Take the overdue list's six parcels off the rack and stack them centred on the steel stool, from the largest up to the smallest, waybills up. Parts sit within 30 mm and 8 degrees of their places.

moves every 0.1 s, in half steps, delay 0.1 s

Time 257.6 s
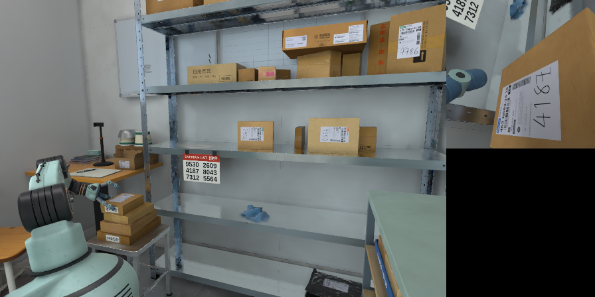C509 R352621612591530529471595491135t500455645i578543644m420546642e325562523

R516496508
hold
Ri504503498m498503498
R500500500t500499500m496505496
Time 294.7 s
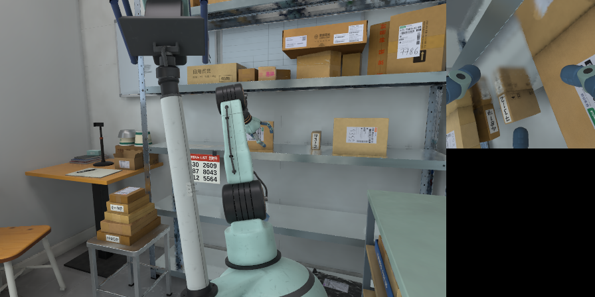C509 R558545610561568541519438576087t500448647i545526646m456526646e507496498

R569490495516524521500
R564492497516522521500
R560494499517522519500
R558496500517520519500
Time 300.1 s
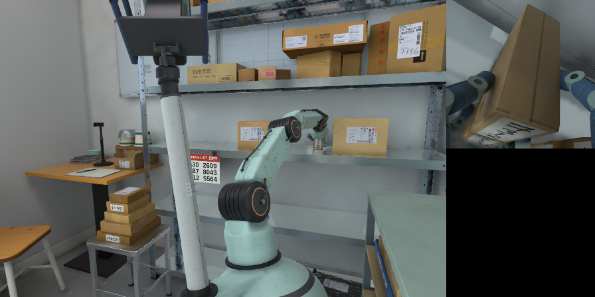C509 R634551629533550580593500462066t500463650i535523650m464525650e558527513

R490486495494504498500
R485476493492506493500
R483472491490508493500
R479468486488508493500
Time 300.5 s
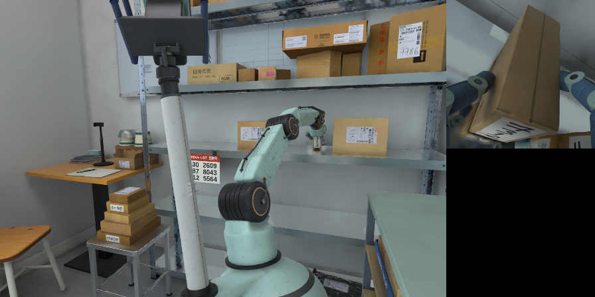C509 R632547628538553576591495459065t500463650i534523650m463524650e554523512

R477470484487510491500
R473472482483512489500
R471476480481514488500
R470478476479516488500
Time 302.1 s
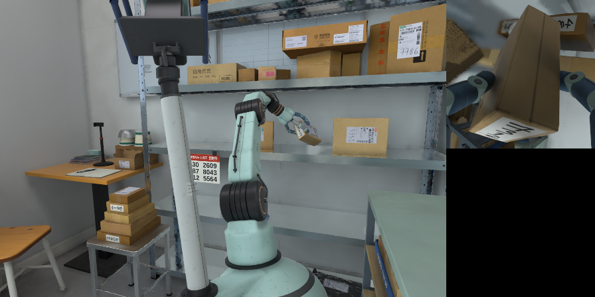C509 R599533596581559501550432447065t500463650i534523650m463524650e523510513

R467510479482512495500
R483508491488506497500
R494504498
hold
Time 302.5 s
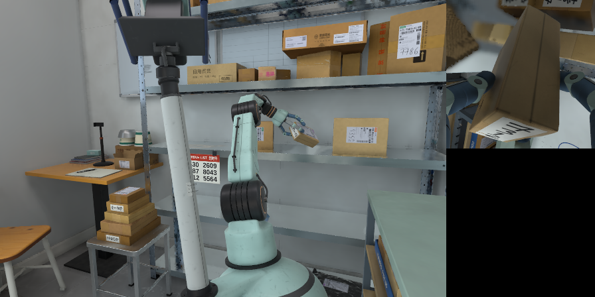C509 R595534593582556492545426450065t500463650i534523650m463524650e521511514

hold
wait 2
B501501501
B503504503
B505507506
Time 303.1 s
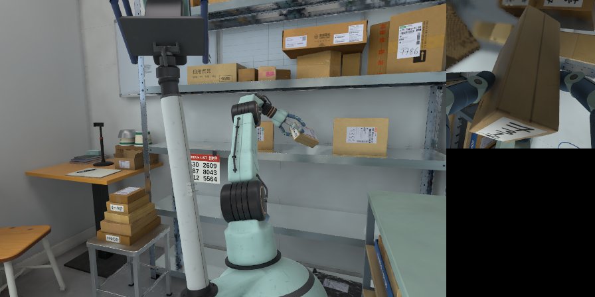C509 R594535593582556492546426451065t500463650i534523650m463524650e520511515

B508511509
B511515512
B513518515
B516522518
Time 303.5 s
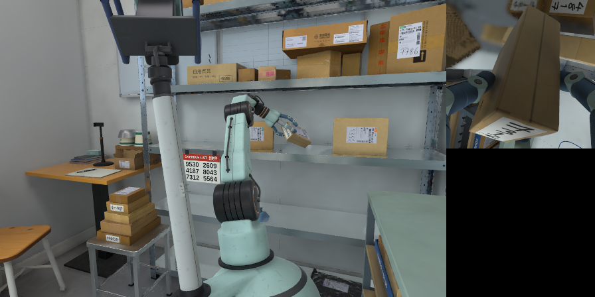C509 R581535596582556495547426452065t500463650i534523650m463524650e511511515

B518525521
B520527523
B522530525
B524533526
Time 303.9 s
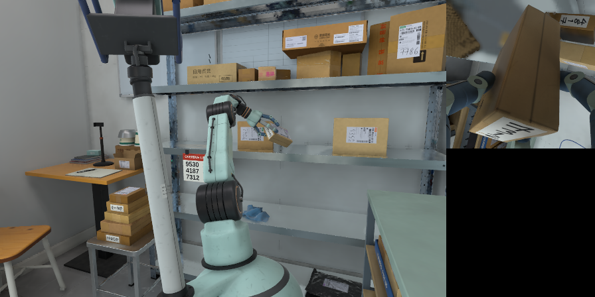C509 R556535601583556500550426456065t500463650i534523650m463524650e492511515

B525535529
B526536530
B527538531
B528540533
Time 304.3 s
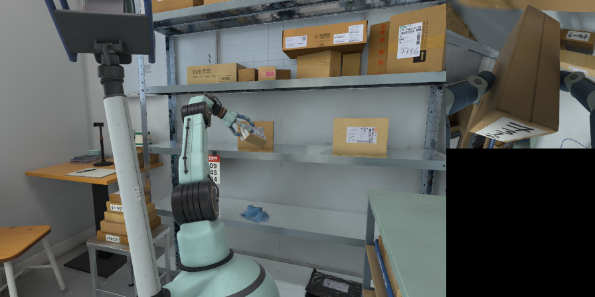C509 R524535604582556508554426460065t500463650i534523650m463524650e466511513

B528540533
B528540533
B528540533
B528539533
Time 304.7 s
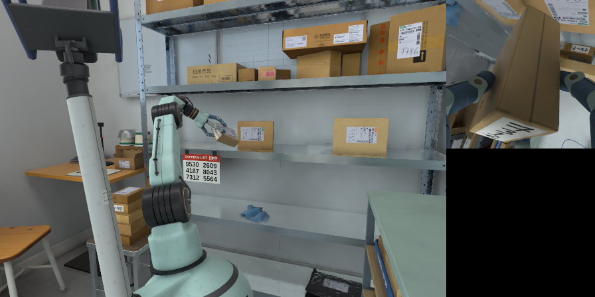C509 R486535605581556516558426466065t500463650i534523650m463524650e439511508

B528539532
B526537530
B525536529
B524533527
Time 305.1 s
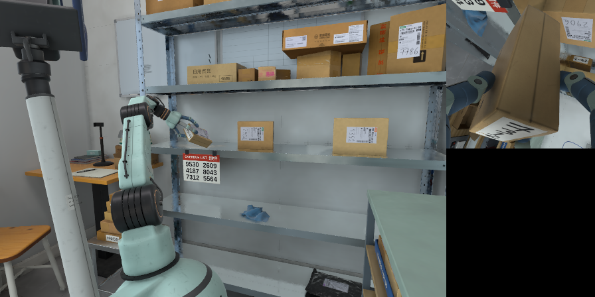C509 R452535601579556523561426471065t500463650i534523650m463524650e414511501

B523531526
B521529524
B518526521
B516522519
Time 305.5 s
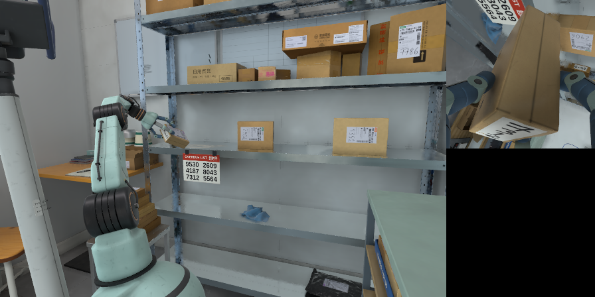C509 R425535597578556529563426476065t500463650i534523650m463524650e394511494

B515519517
B512516514
B509513510
B506509507
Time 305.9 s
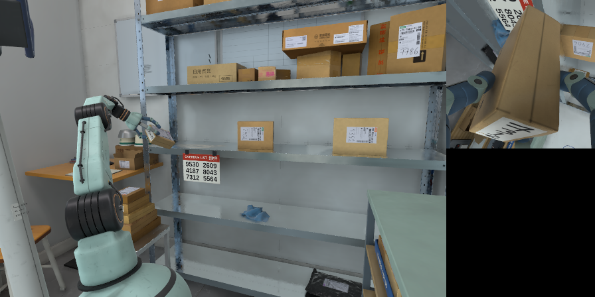C509 R410535593576556532564426479065t500463650i534523650m463524650e384511490

B504505504
hold
hold
hold
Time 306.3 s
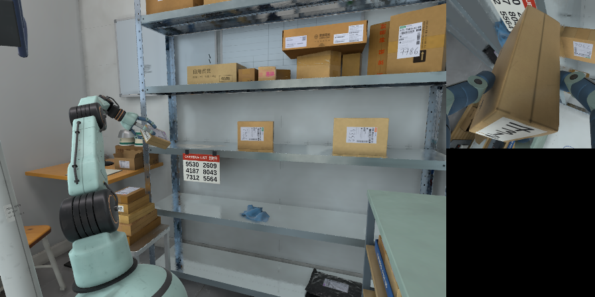C509 R407535593576556533564426479065t500463650i534523650m463524650e382511489

hold
hold
R491512503499498497500
R476530508497498493500
R453558512493496488500
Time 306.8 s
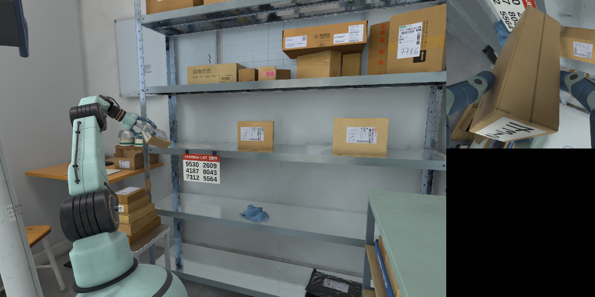C509 R406536593576555533563425480065t500463650i534523650m463524650e380513490

R436580517494492484500
R424596517493490481500
R419602513493490478500
R418604511495488475500
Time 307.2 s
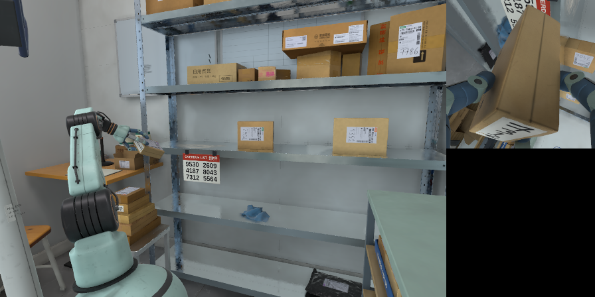C509 R392554597581548535554417488065t500463650i534523650m463524650e371525495

R421604507496486473500
R421606503497484472500
R422606498499482468500
R422604494502482465500
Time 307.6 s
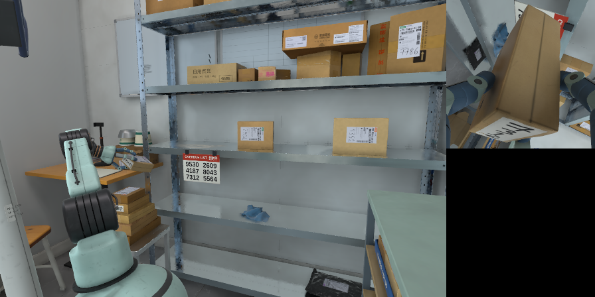C509 R375576599585532542537407496065t500463650i534523650m463524650e360541497

R426600492503482463500
R437588489504482464500
R447574489507482468500
R453562491506484473500
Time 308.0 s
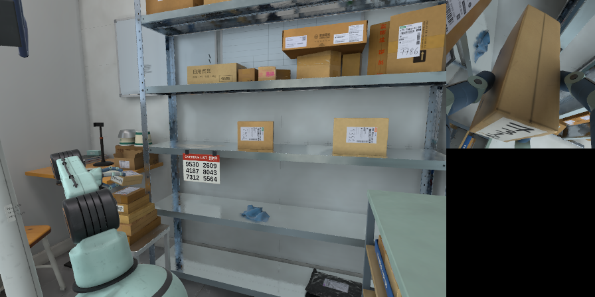C509 R360596598584508554512401497065t500463650i534523650m463524650e352559497

R461552493504488476500
R473544497504492483500
R482540498503494488500
R489534498503496492500
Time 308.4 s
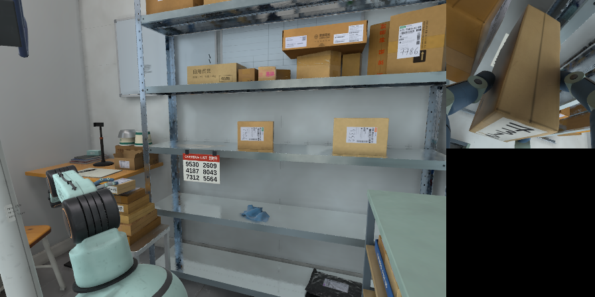C509 R353607597579494561497400495065t500463650i534523650m463524650e349573496

R496530499
R499518502
hold
R500504500
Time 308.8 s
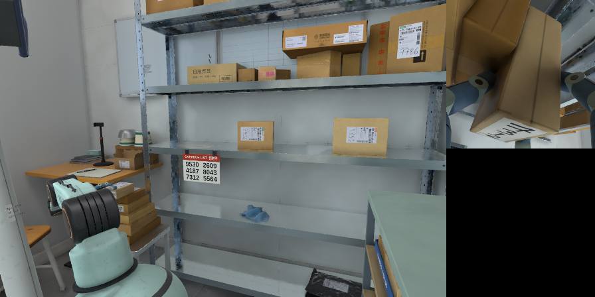C509 R352611597578491562494400493065t500464650i534524650m463525650e349578496

hold
Rt500494499i510506500m490506500
Rt500480500i516509500m484509499
Rt500477500m484509499
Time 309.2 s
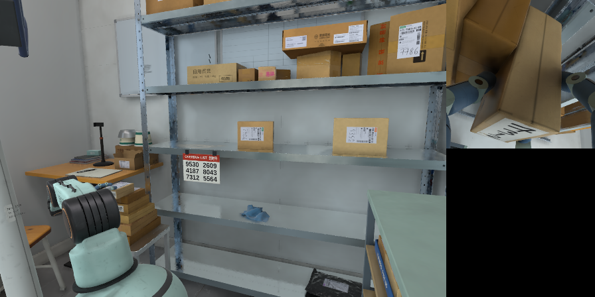C509 R351612597578491562494400494079t500459649i540529651m457529651e349578496

Rt500477499i516508498m484508498
Rt500487497i511504498m490504498
Rt500498497i507501497m496500498
Rt500504498i503498497m499498498
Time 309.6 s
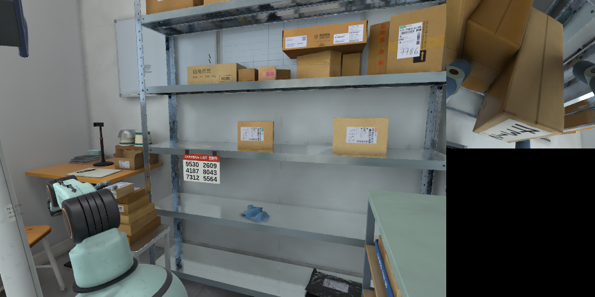C509 R351612597578492562494400494115t500437647i555535649m442536649e349578496

Rt500505499i501498498
Rt500504500m500498499
hold
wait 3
R503500499
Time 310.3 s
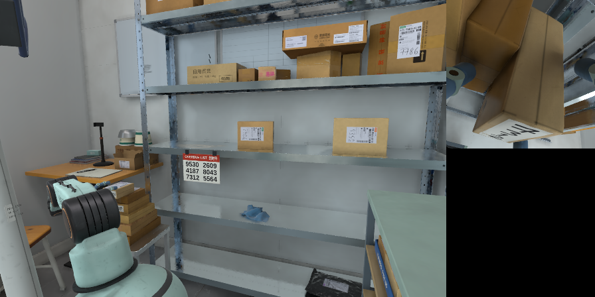C509 R352612597578492562494400494109t500443647i556533647m443533647e349578496

hold
R502500501
hold
hold
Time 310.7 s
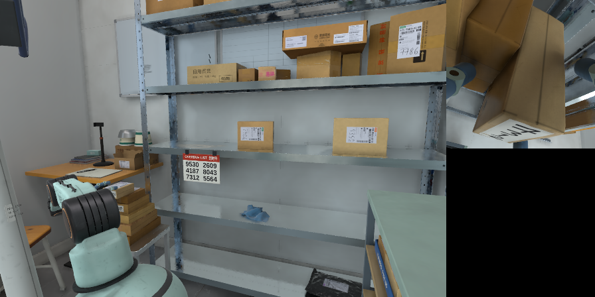C509 R352612597578492562494400494109t500444647i556533647m443533647e349578496

R491496492t500501500i496497500m504498500
R481494482t500507500i491494500m509495500
R462496467m509495500
R446498455i491495500m509495500
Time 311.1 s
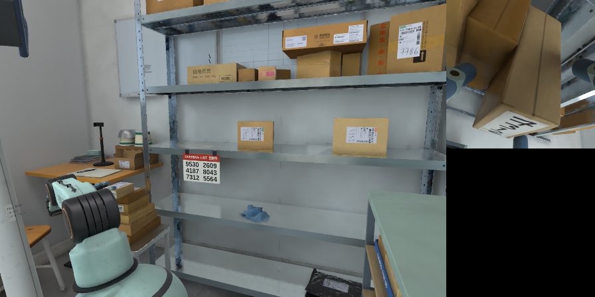C509 R349611594578492562494400494098t500447647i551530647m448530647e347576494

R441500448496498502500t500503500i491495500m509495500
R447500450493496503500t500502500i491495500m510495500
R462502460492494504500t500503500i490494500m510494500
R477504473491492506500t500511500i490494500m510494500
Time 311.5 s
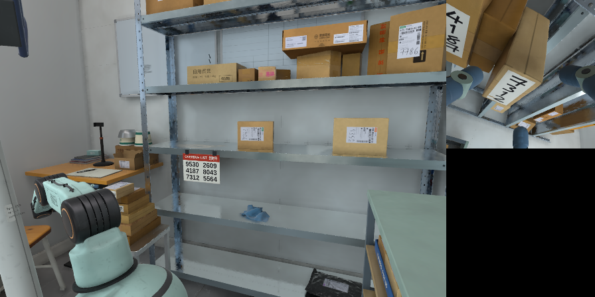C509 R337611584577495564496400497080t500451647i541524647m459524647e341571488

R489506481490490508500t500504499i496498499m504498499
R500506486486488510500t500514498i485491496m515491496
R509508487481482514500t500502499i497498499m503498499
R518508488477478516500t500512498i486492496m514492496
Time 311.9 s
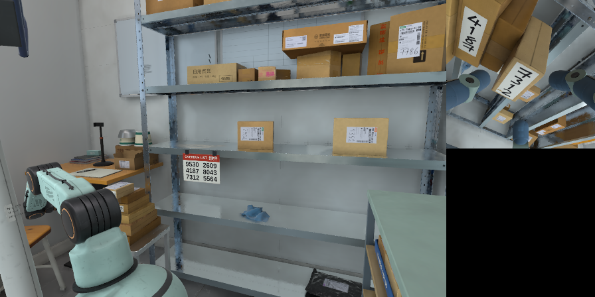C509 R335613580571505570502400505055t500462646i530517645m470517645e340556485

R524510489473478518500t500499501i504503502m496503502
R526512493473478518500
R527512496473478518500
R528510497472478517500
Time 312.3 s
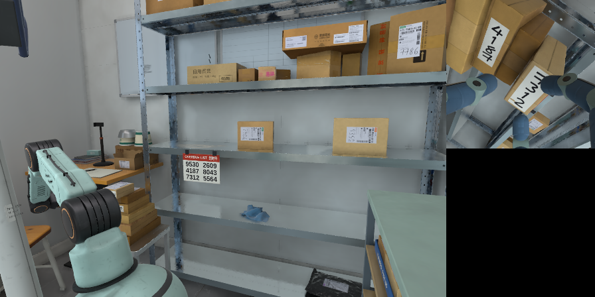C509 R340616578556527578512404525055t500463646i530518646m470518646e346535482

R531510501472478517500
R531510504474476517500i501500500m499500500
R529508507478480514500
R526504512482484512500
